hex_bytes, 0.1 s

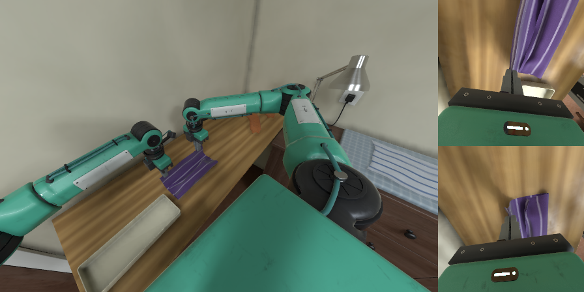R -102 507 492, -1 100 1, 77 2 -63, 2. L -224 506 345, 0 100 0, 78 0 -63, 2. Base. Head -43 45. Camera 1397, 0 71 71, 100 0 0

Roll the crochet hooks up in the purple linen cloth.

8038C67B5800800800FF58058C17B4800800800F3A800800800800800
